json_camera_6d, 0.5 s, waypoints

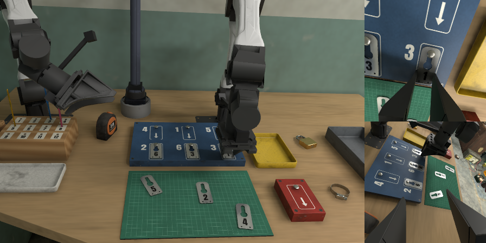R -173 -64 727, 81 56 17, 27 -10 -96, 75. L 121 78 799, -5 88 48, 100 1 10, 29. Camera 478, 5 -88 -48
{"right": {"position": [-0.173, -0.064, 0.727], "rotation": [0.520, -0.822, 0.233, 0.267, -0.103, -0.958], "gripper": 0.075}, "left": {"position": [0.121, 0.078, 0.799], "rotation": [-0.081, -0.483, 0.872, 0.995, 0.007, 0.096], "gripper": 0.029}}

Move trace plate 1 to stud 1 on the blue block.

{"right": {"position": [-0.173, -0.064, 0.727], "rotation": [0.520, -0.822, 0.233, 0.267, -0.102, -0.958], "gripper": 0.075}, "left": {"position": [0.120, 0.071, 0.810], "rotation": [-0.078, -0.480, 0.874, 0.996, 0.004, 0.092], "gripper": 0.024}}
